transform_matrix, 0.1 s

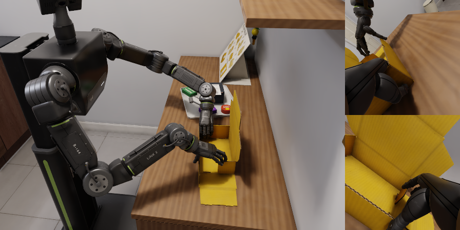R 552 -75 65, 16 15 -97, 98 7 18, 81, tips 12 -16 101, 17 85 106, 4 100 102, -10 84 102, -24 84 88. L 522 145 15, 3 -7 -100, 3 100 -7, 4, tips 14 -39 99, 17 -56 104, 3 -56 104, -10 -54 102, -23 -54 91. Base. Camera 526 -858 801, -12 82 -56, 99 13 -2
right matrix: -0.099 0.982 0.162 0.552 0.985 0.074 0.153 -0.075 0.138 0.175 -0.975 0.065; gripper: 0.081; thumb: 0.012 -0.016 0.101; index: 0.017 0.085 0.106; middle: 0.004 0.100 0.102; ring: -0.010 0.084 0.102; little: -0.024 0.084 0.088
left matrix: -0.999 0.034 0.034 0.522 0.032 0.997 -0.069 0.145 -0.036 -0.067 -0.997 0.015; gripper: 0.004; thumb: 0.014 -0.039 0.099; index: 0.017 -0.056 0.104; middle: 0.003 -0.056 0.104; ring: -0.010 -0.054 0.102; little: -0.023 -0.054 0.091
base: 0.000 0.000 0.000

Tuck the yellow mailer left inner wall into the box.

right matrix: -0.095 0.985 0.142 0.553 0.986 0.073 0.151 -0.075 0.138 0.154 -0.978 0.060; gripper: 0.080; thumb: 0.012 -0.014 0.101; middle: 0.003 0.092 0.105
left matrix: -0.999 0.030 0.026 0.522 0.028 0.998 -0.057 0.149 -0.028 -0.057 -0.998 0.000; gripper: 0.000; thumb: 0.015 -0.047 0.096; index: 0.017 -0.047 0.102; middle: 0.004 -0.052 0.103; ring: -0.010 -0.052 0.101; little: -0.023 -0.053 0.091
